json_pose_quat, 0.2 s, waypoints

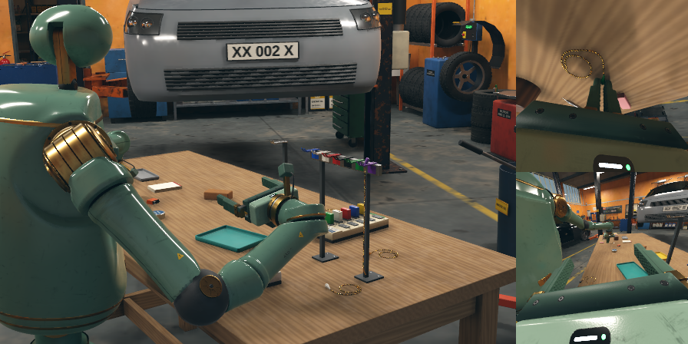R 415 -70 228, -29 95 10, 95 27 17, 110. L 200 820 17, -22 32 -92, -78 -62 -3, 7. Base. Camera -12 -1381 595, 32 92 -23, 94 -33 -2
{"right": {"position": [0.415, -0.070, 0.228], "rotation": [0.555, -0.353, -0.572, -0.490], "gripper": 0.110}, "left": {"position": [0.200, 0.820, 0.017], "rotation": [0.100, -0.885, 0.422, 0.170], "gripper": 0.007}, "base": [0.000, 0.000, 0.000]}

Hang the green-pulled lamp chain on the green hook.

{"left": {"position": [0.206, 0.807, 0.057], "rotation": [0.104, -0.874, 0.456, 0.134], "gripper": 0.000}, "base": [0.000, 0.000, 0.001]}
